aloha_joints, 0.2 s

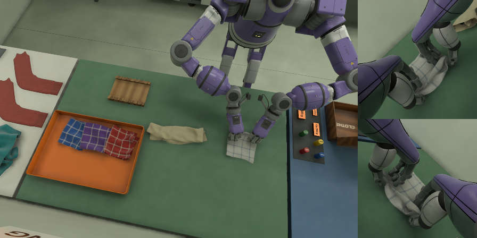R joints 99 38 -96 107 28 -55 68, 542 -42 18, 11 4 -99, 92 36 12, 22, tips 15 28 125, 21 65 126, 4 66 125, -12 66 122. L joints 100 39 -98 108 27 -54 71, 536 49 16, 11 -4 -99, -93 36 -12, 15, tips 16 -34 124, 21 -64 125, 4 -64 125, -13 -60 121. Torso joints 401. Base. Camera 905 -272 971, -37 -5 -93, -19 98 2
[1.747, 0.675, -1.718, 1.892, 0.471, -0.951, 1.240, 0.16, 0.016, -0.034, 0.124, 0.021, -0.064, 0.125, 0.004, -0.064, 0.125, -0.013, -0.060, 0.121, 1.721, 0.658, -1.673, 1.867, 0.489, -0.952, 1.196, 0.23, 0.015, 0.028, 0.125, 0.021, 0.065, 0.126, 0.004, 0.066, 0.125, -0.012, 0.066, 0.122, 0.401, 0.000, 0.000, 0.000]

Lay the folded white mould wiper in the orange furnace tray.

[1.732, 0.679, -1.716, 1.892, 0.437, -0.942, 1.254, 0.02, 0.017, -0.043, 0.120, 0.021, -0.057, 0.123, 0.004, -0.060, 0.124, -0.013, -0.060, 0.121, 1.698, 0.661, -1.668, 1.862, 0.442, -0.942, 1.219, 0.14, 0.015, 0.033, 0.125, 0.021, 0.059, 0.126, 0.004, 0.061, 0.125, -0.012, 0.061, 0.122, 0.401, 0.000, 0.000, 0.000]
